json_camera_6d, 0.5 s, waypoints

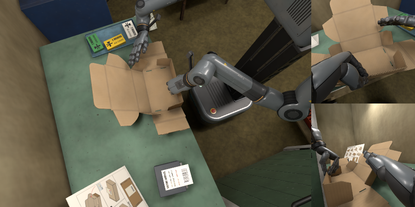R -31 -227 893, 42 85 33, -58 53 -62, 28, tips 58 103 74, 33 143 96, 6 153 102, -22 144 97. L 96 -100 855, 13 -12 98, 87 -45 -17, 0, tips 16 -32 123, 23 -44 123, 6 -51 124, -14 -57 120. Base. Camera 1657, -1 -29 -96
{"right": {"position": [-0.031, -0.227, 0.893], "rotation": [0.697, -0.068, -0.714, -0.582, 0.528, -0.619], "gripper": 0.028, "thumb": [0.058, 0.103, 0.074], "index": [0.033, 0.143, 0.096], "middle": [0.006, 0.153, 0.102], "ring": [-0.022, 0.144, 0.097]}, "left": {"position": [0.096, -0.100, 0.855], "rotation": [-0.467, -0.883, -0.050, 0.875, -0.453, -0.170], "gripper": 0.000, "thumb": [0.016, -0.032, 0.123], "index": [0.023, -0.044, 0.123], "middle": [0.006, -0.051, 0.124], "ring": [-0.014, -0.057, 0.120]}, "base": [0.000, 0.000, 0.000]}

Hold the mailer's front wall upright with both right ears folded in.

{"right": {"position": [-0.032, -0.227, 0.894], "rotation": [0.699, -0.065, -0.712, -0.582, 0.527, -0.620], "gripper": 0.028, "thumb": [0.058, 0.103, 0.074], "index": [0.034, 0.142, 0.097], "middle": [0.006, 0.153, 0.102], "ring": [-0.022, 0.144, 0.097]}, "left": {"position": [0.096, -0.100, 0.856], "rotation": [-0.461, -0.886, -0.048, 0.878, -0.447, -0.172], "gripper": 0.000, "thumb": [0.022, -0.058, 0.113], "index": [0.022, -0.028, 0.114], "middle": [0.006, -0.048, 0.121], "ring": [-0.013, -0.054, 0.119]}, "base": [0.000, 0.000, -0.001]}
